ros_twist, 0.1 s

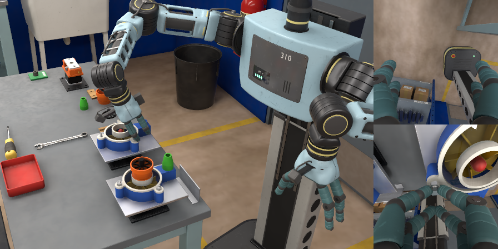R 439 -203 967, -38 10 -92, -31 -95 2, 5, tips 18 -11 131, 19 10 131, -19 4 131, -19 -7 131. L 371 335 1045, 0 0 -100, 0 -100 0, 112, tips 19 66 131, 19 -66 131, -19 -66 131, -19 66 131. Base. Camera 1029 685 1682, -55 -64 -54, -77 64 3

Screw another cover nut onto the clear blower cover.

right_twist: {linear: {x: 0.000, y: 0.000, z: 0.000}, angular: {x: 0.00, y: 0.00, z: 0.00}}
right_gripper: {position: 0.007}
right_thumb: {thumb_x: 0.000, thumb_y: -0.031, thumb_z: 0.010}
right_index: {index_x: 0.000, index_y: 0.030, index_z: 0.010}
right_middle: {middle_x: 0.000, middle_y: 0.041, middle_z: 0.010}
right_ring: {ring_x: 0.000, ring_y: -0.041, ring_z: 0.011}
left_twist: {linear: {x: 0.000, y: 0.000, z: 0.000}, angular: {x: 0.00, y: 0.00, z: 0.00}}
left_gripper: {position: 0.112}
left_thumb: {thumb_x: 0.000, thumb_y: 0.000, thumb_z: 0.000}
left_index: {index_x: 0.000, index_y: 0.000, index_z: 0.000}
left_middle: {middle_x: 0.000, middle_y: 0.000, middle_z: 0.000}
left_ring: {ring_x: 0.000, ring_y: 0.000, ring_z: 0.000}
cmd_vel: {linear: {x: 0.000, y: 0.000}, angular: {z: 0.00}}
